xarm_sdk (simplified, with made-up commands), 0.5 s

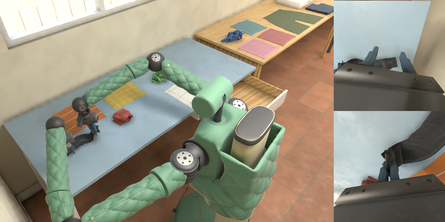R 721 282 873, -12 -13 -98, 73 66 -18, 7. L 630 521 941, 0 0 -100, 34 94 0, 60. Base. Camera -353 895 2031, 48 -58 -66, -78 -63 -1
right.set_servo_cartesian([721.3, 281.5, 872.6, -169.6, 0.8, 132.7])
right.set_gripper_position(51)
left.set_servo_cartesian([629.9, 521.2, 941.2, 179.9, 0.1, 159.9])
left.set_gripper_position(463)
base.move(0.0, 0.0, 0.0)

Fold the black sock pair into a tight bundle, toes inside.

right.set_servo_cartesian([750.7, 311.7, 866.1, -155.7, 0.7, 135.0])
right.set_gripper_position(3)
left.set_servo_cartesian([629.8, 521.1, 940.8, 179.9, 0.1, 159.9])
